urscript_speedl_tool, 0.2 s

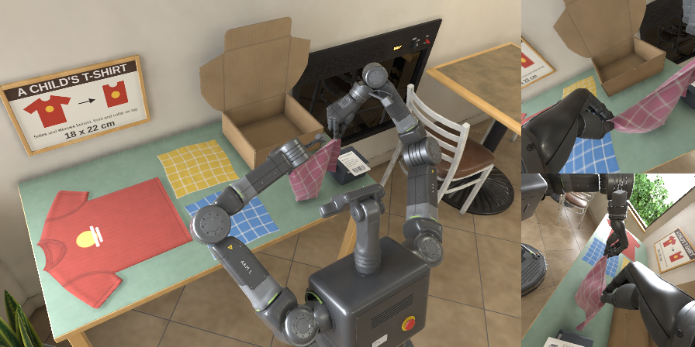R 293 879 1061, 1 100 0, -91 1 -41, 0, tips 15 42 126, 16 54 126, 6 45 63, -10 43 56, -22 41 51. L 132 956 968, 23 96 12, 50 -1 -87, 0, tips 13 -42 124, 21 -51 126, 5 -49 126, -12 -47 122, -27 -49 109. Base. Camera 1157, 3 71 70, 100 -4 0

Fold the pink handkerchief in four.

speedl(in_tool([0.002, 0.002, -0.004, 0.00, 0.00, 0.00]), a=5) # right
rq_move(255) # right
set_thumb([0.000, 0.000, 0.000]) # right
set_index([0.000, 0.000, 0.000]) # right
set_middle([0.000, 0.000, 0.000]) # right
set_ring([0.000, 0.000, 0.000]) # right
set_little([0.000, 0.000, 0.000]) # right
speedl(in_tool([-0.006, 0.001, -0.096, 0.00, -0.32, 0.00]), a=5) # left
rq_move(255) # left
set_thumb([0.000, 0.000, 0.000]) # left
set_index([0.000, 0.000, 0.000]) # left
set_middle([0.000, 0.000, 0.000]) # left
set_ring([0.000, 0.000, 0.000]) # left
set_little([0.000, 0.000, 0.000]) # left
set_base([0.000, 0.000, 0.00])
